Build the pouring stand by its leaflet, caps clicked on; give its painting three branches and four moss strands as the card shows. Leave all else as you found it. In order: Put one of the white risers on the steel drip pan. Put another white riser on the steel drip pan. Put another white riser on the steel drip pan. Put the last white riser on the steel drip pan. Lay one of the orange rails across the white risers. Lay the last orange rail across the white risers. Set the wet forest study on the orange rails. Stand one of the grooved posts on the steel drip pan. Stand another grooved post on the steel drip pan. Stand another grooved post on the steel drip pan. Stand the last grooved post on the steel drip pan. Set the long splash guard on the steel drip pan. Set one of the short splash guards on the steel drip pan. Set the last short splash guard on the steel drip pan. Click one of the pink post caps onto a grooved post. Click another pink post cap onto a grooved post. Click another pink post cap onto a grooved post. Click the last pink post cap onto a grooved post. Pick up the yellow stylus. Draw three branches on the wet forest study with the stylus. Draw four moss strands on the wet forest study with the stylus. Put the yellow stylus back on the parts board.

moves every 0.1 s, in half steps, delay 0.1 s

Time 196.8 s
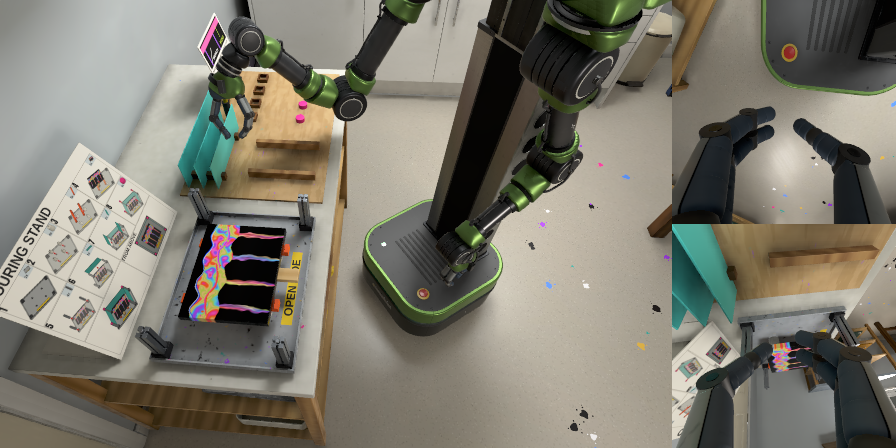C555 R427690458508584446600490499024t500479646i512520647m488520647e503700502 L589806410496600498585505552020t500519645i512482646m488482646e636702441

R407506589497502500500
R409508590497500500500
R409510590
R409512590497500503500
R409518588497502503500
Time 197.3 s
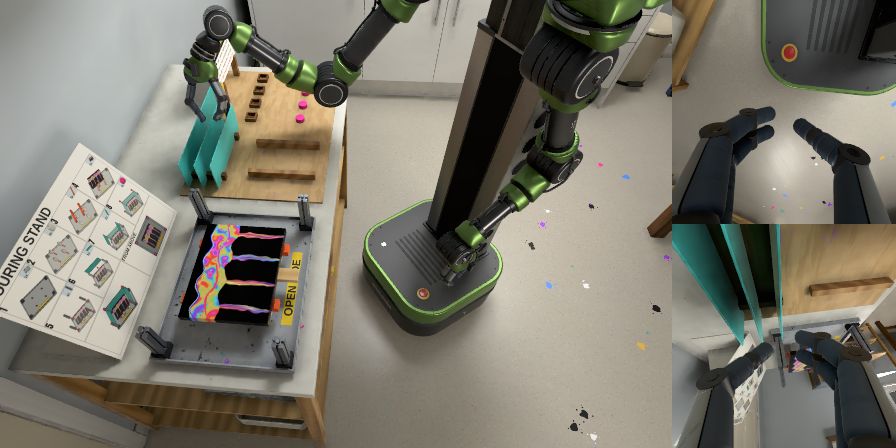C555 R404693479509582444599489500024t500479646i512520647m488520647e489692512 L589806410496600498585505552020t500519645i512482646m488482646e637702441

R417526581
R428536569499502501500
R449540551499500501500
R472540529
R491532510
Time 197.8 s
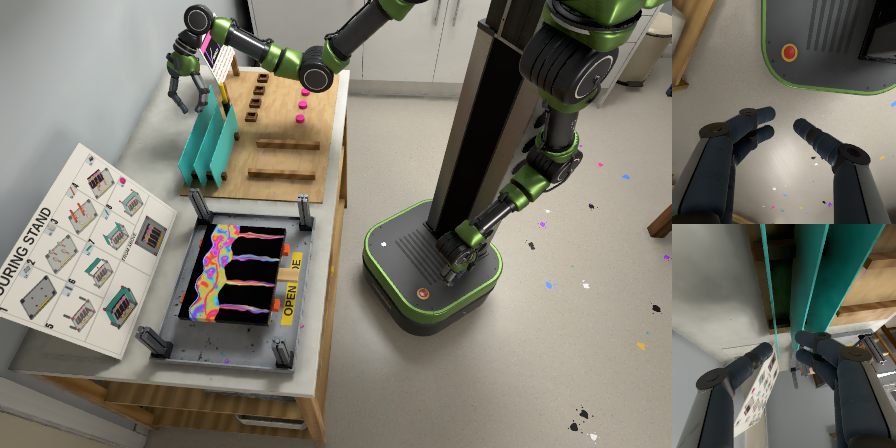C555 R389700493508581442599490500024t500479646i512520647m488520647e482686519 L589806410496600498585505552020t500519645i512482646m488482646e637702441

R500520500
hold
R504502498
hold
hold
hold
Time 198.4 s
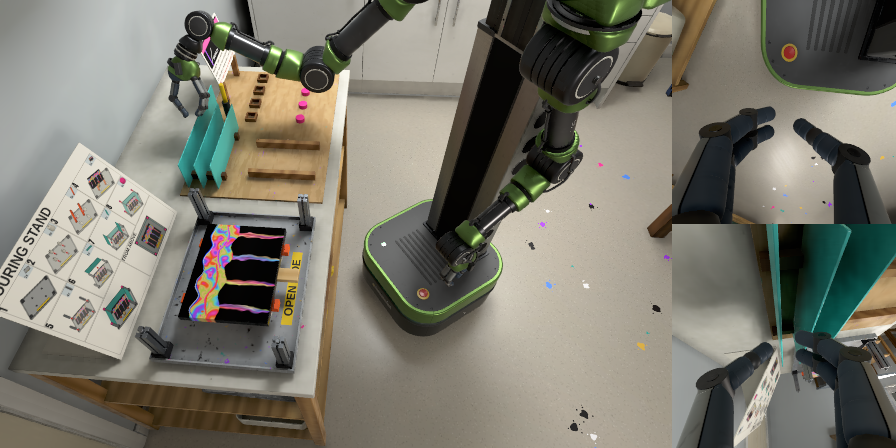C555 R389703493508581442600490499024t500479646i512520647m488520647e483687519 L589806410496600498585504552020t500519645i512482646m488482646e637702441

hold
R503496497
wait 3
R503520500t500505500i500495500m500495500
R503540500t500505498i500496499m500496499
R503554500t500516494i500488496m500488496
